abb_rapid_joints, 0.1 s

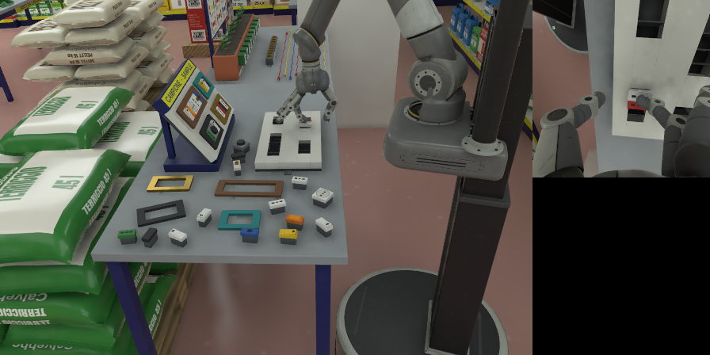R joints 19 26 -9 122 -8 41 -55, 443 -206 75, -6 -2 -100, 96 27 -6, 53, tips 0 -39 176, 30 124 157, 0 37 177, -30 124 157. Torso joints 822. Base. Camera 57 1186 773, 33 -77 -55, -94 -35 -7
MoveAbsJ [18.9,25.6,-8.9,122.0,-8.0,41.0,-55.4], vmax, fine, tool0;
g_MoveTo 52.7;
Set_thumb [0.0,-39.5,175.6];
Set_index [30.3,124.5,157.3];
Set_middle [0.0,36.5,176.6];
Set_ring [-30.3,124.5,157.2];
Set_torso [821.9];
Set_base [0.0,0.0,0.0];

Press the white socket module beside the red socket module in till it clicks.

MoveAbsJ [18.8,27.1,-8.9,121.9,-7.8,39.9,-54.9], vmax, fine, tool0;
g_MoveTo 54.7;
Set_thumb [0.0,-39.8,175.6];
Set_index [30.3,123.5,157.8];
Set_middle [0.0,37.5,177.8];
Set_ring [-30.3,123.5,157.8];
Set_base [-0.1,0.0,0.0];
